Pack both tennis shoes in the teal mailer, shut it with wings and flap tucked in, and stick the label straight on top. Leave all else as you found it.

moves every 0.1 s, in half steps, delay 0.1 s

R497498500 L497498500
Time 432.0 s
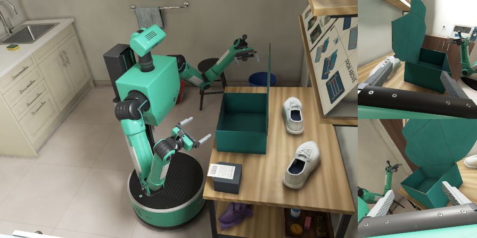C537 R494718517574507567561534429110e423797507 L574721657504506400400504496110e506781720

L500498500
L507498498501496496500
L520498493501492490500
L534498490504488484500e508494500
L549500488505482477500e511490502
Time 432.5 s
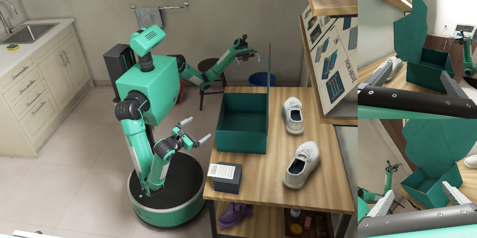C537 R494718517574507567561534429110e423797507 L576721656507507400401508493110e507781720

L565500489507476469500e516488504
L579500488510472463500e518488501
L590498490516468455500e524484500
L599498493522464447500e524482500
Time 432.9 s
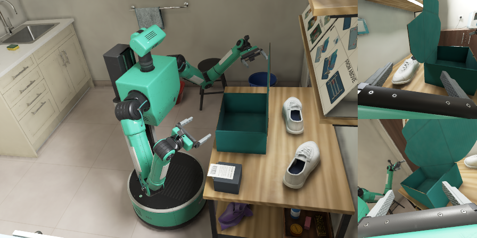C537 R494718517574507567561534429110e423797507 L589721653524508403406528479110e510779720

L605494498527462438500e526482502
L612488505534458431500e527478500
L614480512543456423500e528476502
L608472518553456416500e528472502
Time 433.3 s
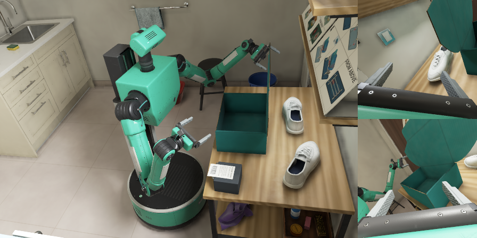C537 R494718517574507567561534429110e423797507 L612721653552509415435569467110e515775720

L599462522563454411500e529472504
L588450526571454405500e527470506
L575440528582454401500e526468507
L558434526592454400500e523464510
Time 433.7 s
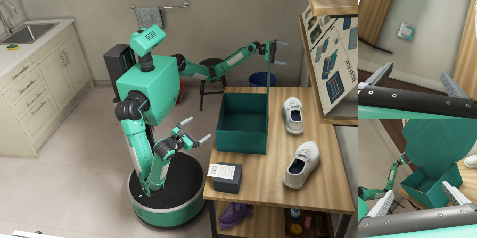C537 R494718517574507567561534429110e423797507 L633714656579498438499600495110e521769721

L539430522599454398500e519464515
L519432518607454398500e514462521
L503440508612454399500
L490452499615456401500
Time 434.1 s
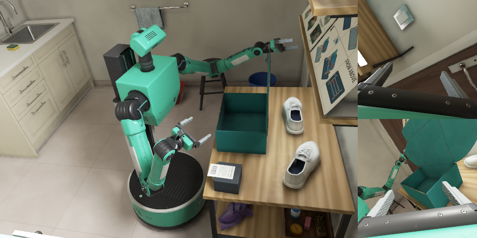C537 R494718517574507567561534429110e423797507 L643701661585472455552555565110e525760725

L481466488617458404500
L475484480618462407500
L470504473616468408500
L468526470614476411500
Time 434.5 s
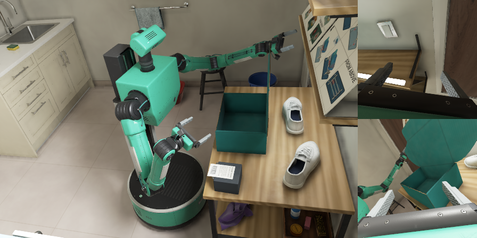C537 R494718517574507567561534429110e423797507 L640694659572456447531452582110e525752731

L468546470611482414500
L469564474607488419500e493452529
L471576481601494425500e491452527
L474582493595502432500
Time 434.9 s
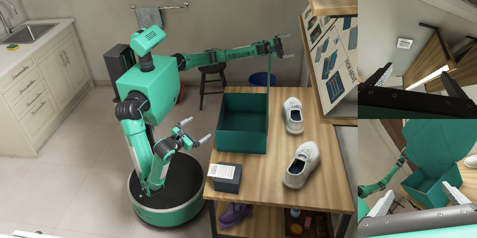C537 R494718517574507567561534429110e423797507 L634703653555468423473406520110e524743738

L476588502587506441500
L479586514580510448500
L481584521572512454500
L483574528563514463500
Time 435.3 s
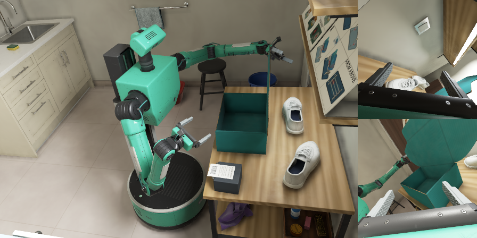C537 R494718517574507567561534429110e423797507 L629722653544500410434433468110e521734742

L484564529554514471500
L487550529543512477500
L490540523532510483500
L491528516522508491500
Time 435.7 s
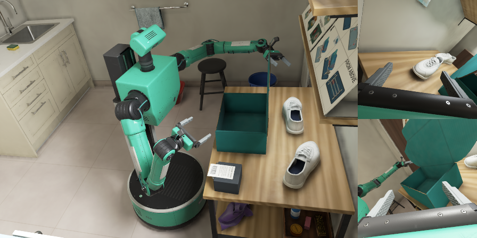C537 R494718517574507567561534429110e423797507 L627736660538525411417467455110e520729745

L495512509513504495500
L497502503
L497498500
L496498499500500500500
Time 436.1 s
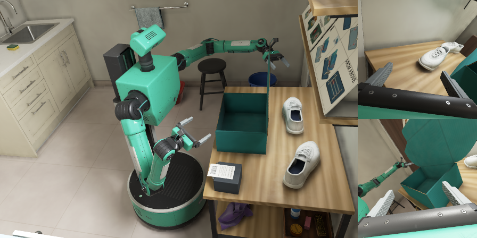C537 R494718517574507567561534429110e423797507 L626740662536533413414476455110e520728745

hold
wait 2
L496494499
hold
L496494499
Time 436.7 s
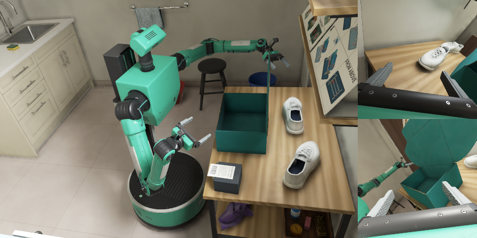C537 R494718517574507567561534429110e423797507 L626740662536533413414476455110e520728745

hold
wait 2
B499502498
B497507491
B493516481
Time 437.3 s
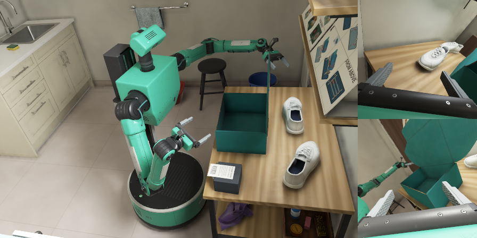C537 R494718517574507567561534428110e423797507 L626740661536533413414476455110e520727746

B489525470
B485534459
B482543449
B480550441
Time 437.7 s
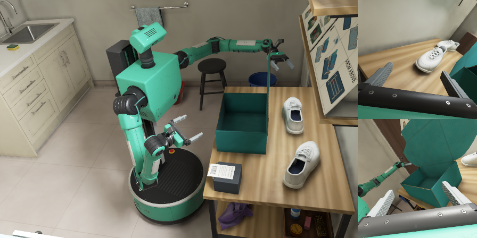C537 R485718523580507559554534423110e415797518 L630740653527533410410476464110e531727747

B478556434
B477560429
B476564424
B475566422
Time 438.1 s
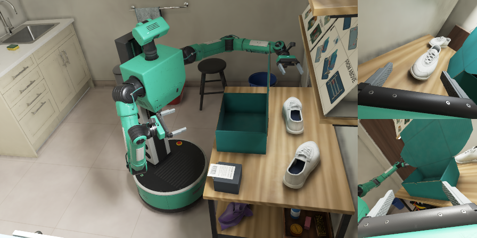C537 R469718537590507542538534414110e399797545 L637740637509533406405476482110e556727749

B474567421
B475566422
B476564424
L497498500 B477560429
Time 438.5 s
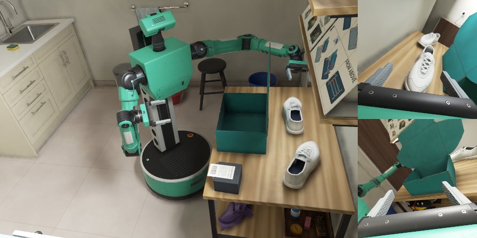C537 R454718558598507521517534407110e388797580 L640740617487533406403476505110e587727743

B478555434
B480549441
B483542450
B486534460
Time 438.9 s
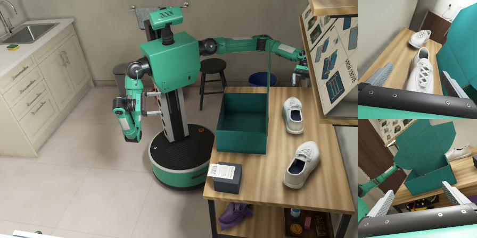C537 R445718576600507502499534406110e385797612 L639740600470533410406476522110e612727734

B489525470
B493515481
R494500500 B497506492
hold
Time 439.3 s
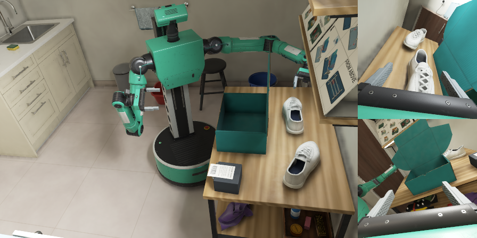C537 R443718584600507494492534406110e386797628 L638740593463533413408476530110e623727727

hold
hold
hold
L494498497503500500460
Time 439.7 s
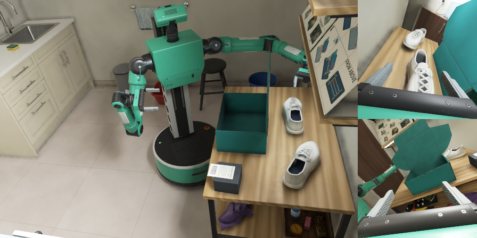C537 R443718584600507494492534406110e385797628 L638740593463533413408476529110e623727727

L487498491510502498460
L476502478517504496460
L467504467524506495460
L457504452531506496500
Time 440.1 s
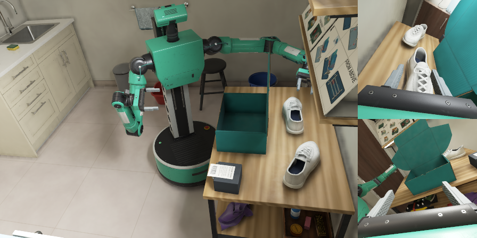C537 R443718584600507494492534406110e386797628 L635741590462541417408475529052e623728724

L451502441535506494500
L446504434536508493500
L446504434538508491500
L451506441538506491500
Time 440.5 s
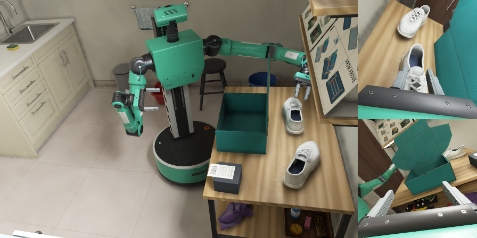C537 R443718584600507494492534406110e386797628 L625742577460562432408472528040e623732705

L458508451536506493500
L464514462536506493500
L469514469536506493500
L475512477535506491500
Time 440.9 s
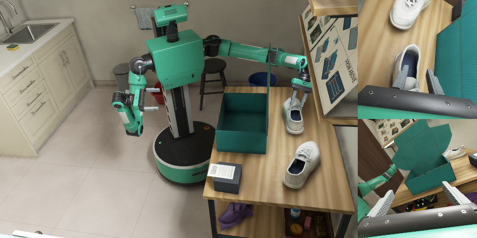C537 R443718584600507494492534406110e386797628 L617745567462580454408470524040e620729682

L482510484529506492500
L487508491521504495500
L491504495514502497500
hold
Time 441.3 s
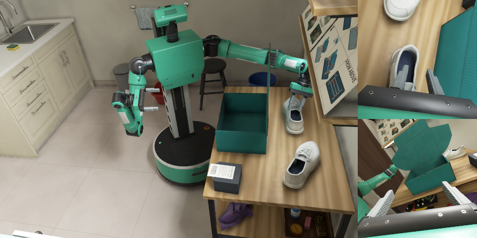C537 R443718584600507494492534406110e386797628 L613747563464589471407470522040e615725668

hold
hold
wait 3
L499500501
hold
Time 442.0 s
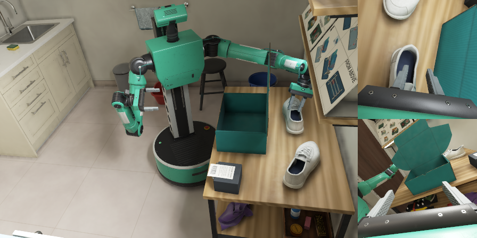C537 R443718584600507495492534406110e386797628 L613747563465590473407470522040e615724666

hold
hold
L493510502500498500500
L490524502
L486546503500496500500
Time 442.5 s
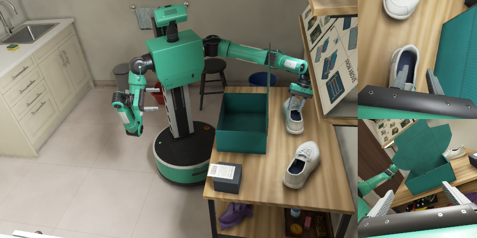C537 R443718584600507495492534406110e386797628 L613748563465590473407470521040e615725667

L482560505500494500500
L480564507
L482556505
L486542503
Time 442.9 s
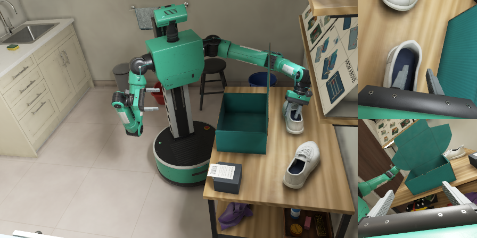C537 R443718584600507495492534406110e386797628 L610760564466590472406470518040e615731670

L490528502
L494512500
L496504502
hold
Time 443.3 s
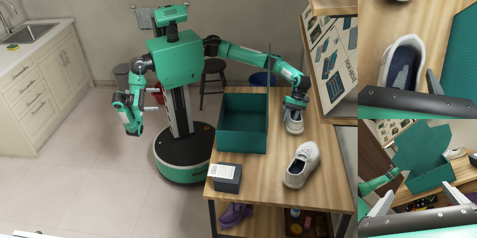C537 R443718584600507495492534406110e386797628 L608767564466590472406470518040e615734671

L500498503500500500460
hold
L499496501
hold
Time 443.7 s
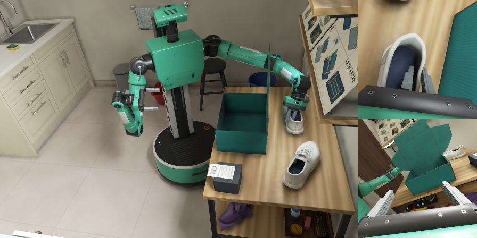C537 R443718584600507495492534406110e386797628 L608767564465590472407470519008e615734671

hold
hold
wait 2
L499490501
L499482501496500499500
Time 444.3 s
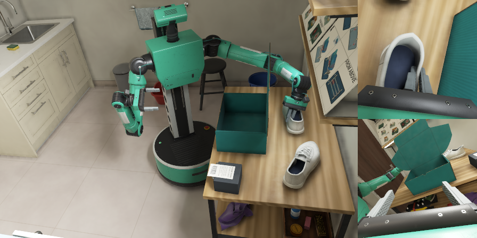C537 R443718584600507495492534406110e386797628 L608767564466590472406470518008e615734671

L500468508494500500500
L502456521494502500500
L505446542494506500500
L508444562497508500500
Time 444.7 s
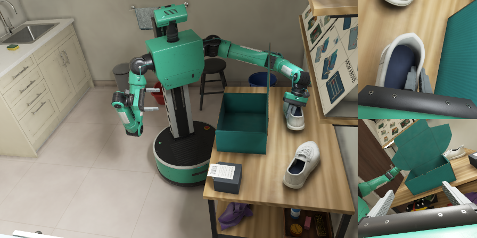C537 R443718584600507495492534406110e386797628 L608760567465588468407470521008e617733674

L509448585500512500500
L509452597500514500500
L505456605501512499500
L503458606501510499500
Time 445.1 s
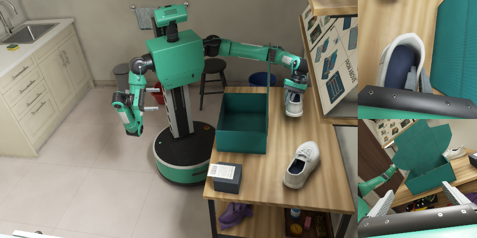C537 R443718584600507495492534406110e386797628 L611751584462587469409470528008e622729688

L499464608503510500500
L498468609503510500500
L496472611501508499500
L499476610501506499500
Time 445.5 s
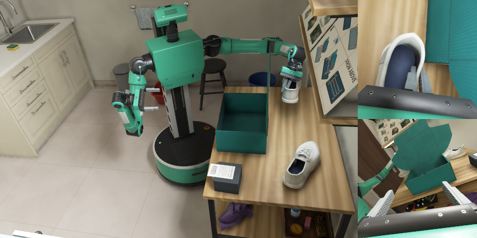C537 R443718584600507495492534406110e386797628 L611744606460587472411470534008e625723708

L502482613501506499500
L504486612
L504488612501504499500
L501490612503504497500
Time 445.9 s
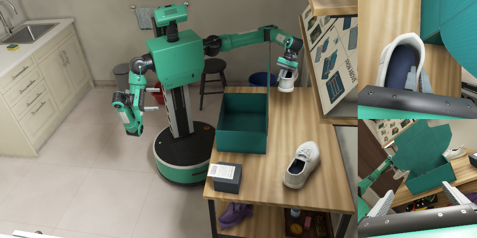C537 R443718584600507495492534406110e386797628 L612741629459587473412470537008e623711733

L491488608503506497500e458422597
L476486603503506500500e453436587
L454480588503508500500
L434474572501512499500
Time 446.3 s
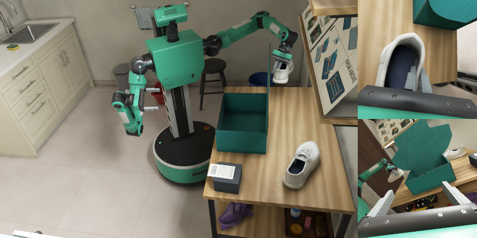C537 R443718584600507495492534406110e386797628 L610739648458587474413470540008e614695754

L415468552503518497500
L404464537503522497500
R497500500 L399462521501526499500
L398460507501530501500
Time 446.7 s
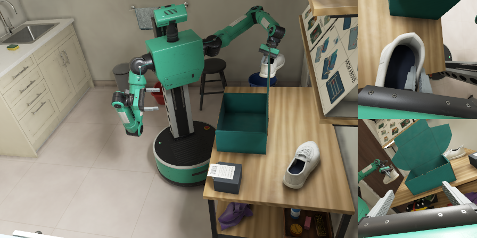C537 R443718584600507495492534406110e386797628 L592733660456588480419471551008e607688764

L399462489501534501500
L401466472500536500500
L406472457500534500500
L407476450500530500500
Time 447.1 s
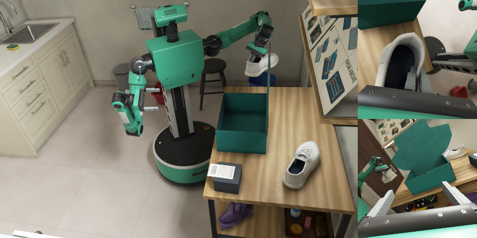C537 R443718584600507494492534406110e386797628 L571726657453588491433471569008e614695755

L407480448501526501500e557616313
L407482450499520501500e529592315
L412482457500514500500e510558335
L422484467500508500500e498540366
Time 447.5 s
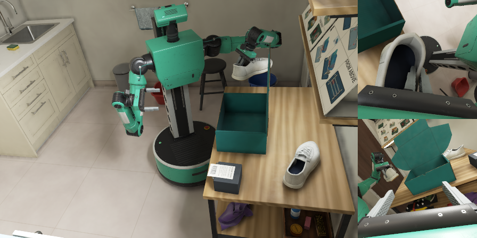C537 R443719584600508495492534406110e386797628 L553722647451587500446470579008e625716719

L442488477500504500500e494518408
L463492488e495510444
L481496497
hold
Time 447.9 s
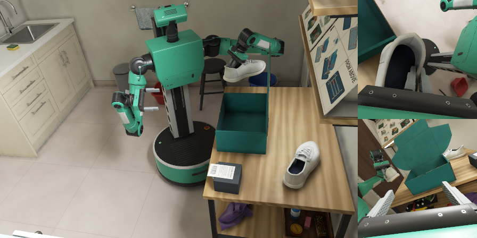C537 R443718584600507495492534406110e386797628 L542720642451587502448469580008e625722698

hold
hold
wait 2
R499494501 L499492501500500497500
R499482501e500482500 L499480501e500484494
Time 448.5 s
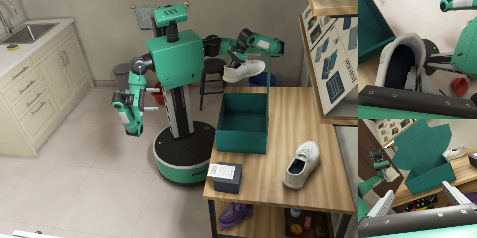C537 R443718584600507495492534406110e385797628 L542721642451587501448469580008e624722697

R499464501e501466501 L499462501e500466497
R497450503e501452499 L500448503e500454497
R497446503e498450493 L500444503e500454492
R497446500e497450492 L499444501e498454490
